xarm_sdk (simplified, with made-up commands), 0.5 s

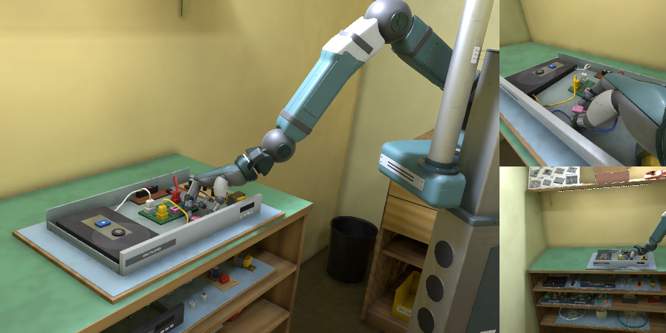R 41 678 29, -47 42 -78, 66 76 1, 11, tips 15 28 124, 15 65 125, 7 44 74. Base. Camera -882 891 490, 89 -31 -33, -29 -95 10
arm.set_servo_cartesian([40.6, 678.0, 29.2, 179.3, -39.0, 139.5])
arm.set_gripper_position(96)
arm.move_thumb(15.4, 28.4, 124.4)
arm.move_index(15.4, 64.9, 125.4)
arm.move_middle(6.7, 43.7, 73.8)
base.move(0.0, 0.0, 0.0)

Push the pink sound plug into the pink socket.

arm.set_servo_cartesian([43.0, 676.4, 29.1, 179.2, -39.0, 139.6])
arm.set_gripper_position(99)
arm.move_thumb(13.6, 27.5, 124.4)
arm.move_index(15.3, 65.3, 125.3)
arm.move_middle(6.6, 43.7, 73.9)
